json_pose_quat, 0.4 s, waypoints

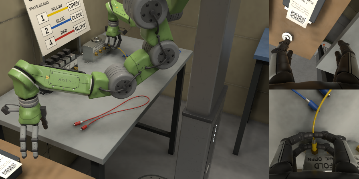R 557 -465 33, 0 0 -100, 3 100 0, 0, tips 18 -7 129, 18 4 129, -18 12 129, -18 -12 129. L 350 464 106, 0 0 -100, 45 -89 0, 126, tips 18 74 147, 18 -74 147, -18 -74 147, -18 74 147. Base. Camera -301 1094 836, 35 -78 -52, -90 -43 3
{"right": {"position": [0.557, -0.465, 0.033], "rotation": [0.000, 0.014, 1.000, 0.000], "gripper": 0.000, "thumb": [0.018, -0.007, 0.129], "index": [0.018, 0.004, 0.129], "middle": [-0.018, 0.012, 0.129], "ring": [-0.018, -0.012, 0.129]}, "left": {"position": [0.350, 0.464, 0.106], "rotation": [0.001, -0.973, -0.231, 0.001], "gripper": 0.126, "thumb": [0.018, 0.074, 0.147], "index": [0.018, -0.074, 0.147], "middle": [-0.018, -0.074, 0.147], "ring": [-0.018, 0.074, 0.147]}, "base": [0.000, 0.000, 0.000]}

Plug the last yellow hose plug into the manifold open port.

{"right": {"position": [0.557, -0.465, 0.043], "rotation": [0.000, 0.014, 1.000, -0.001], "gripper": 0.022, "thumb": [0.018, -0.020, 0.131], "index": [0.018, 0.020, 0.131], "middle": [-0.018, 0.019, 0.130], "ring": [-0.018, -0.019, 0.131]}, "base": [0.000, 0.000, -0.001]}
